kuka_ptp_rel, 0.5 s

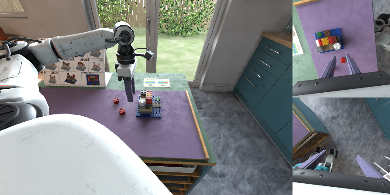R joints 134 55 -95 105 -57 112 -125, 361 -270 347, 0 0 -100, 0 -100 0, 128. L joints 81 86 -73 112 -87 97 -22, 371 435 133, 2 -1 -100, -74 -67 -1, 42. Torso joints 305. Base. Head 48 41. Camera 127 63 502, 51 56 -66, 74 -67 0

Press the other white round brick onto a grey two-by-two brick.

L: PTP_REL {A1 1.36, A2 26.13, A3 -6.46, A4 5.54, A5 5.68, A6 -7.52, A7 -32.19}
